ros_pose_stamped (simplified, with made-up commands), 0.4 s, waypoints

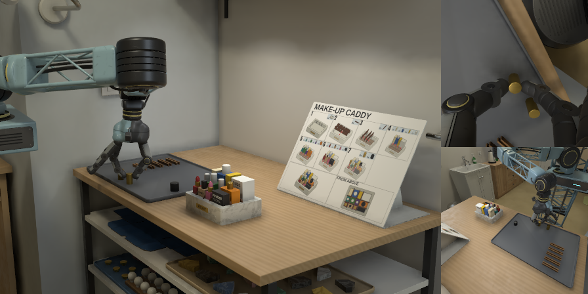R 489 45 43, -7 4 -100, -86 50 8, 16, tips 0 -20 176, 30 116 164, 0 19 178, -30 116 164. Camera -156 -1680 544, 48 85 -22, 87 -50 -1
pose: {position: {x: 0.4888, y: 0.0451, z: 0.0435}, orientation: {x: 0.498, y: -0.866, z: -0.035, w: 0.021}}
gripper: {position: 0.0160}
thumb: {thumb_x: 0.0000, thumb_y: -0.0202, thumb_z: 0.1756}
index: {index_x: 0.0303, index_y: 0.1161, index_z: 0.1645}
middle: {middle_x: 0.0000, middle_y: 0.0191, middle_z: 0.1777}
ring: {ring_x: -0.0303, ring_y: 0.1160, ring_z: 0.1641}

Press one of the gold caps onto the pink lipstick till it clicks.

pose: {position: {x: 0.4888, y: 0.0450, z: 0.0454}, orientation: {x: 0.498, y: -0.866, z: -0.035, w: 0.021}}
gripper: {position: 0.0013}
thumb: {thumb_x: 0.0000, thumb_y: -0.0155, thumb_z: 0.1740}
index: {index_x: 0.0303, index_y: 0.1104, index_z: 0.1684}
middle: {middle_x: 0.0000, middle_y: 0.0117, middle_z: 0.1759}
ring: {ring_x: -0.0303, ring_y: 0.1065, ring_z: 0.1702}
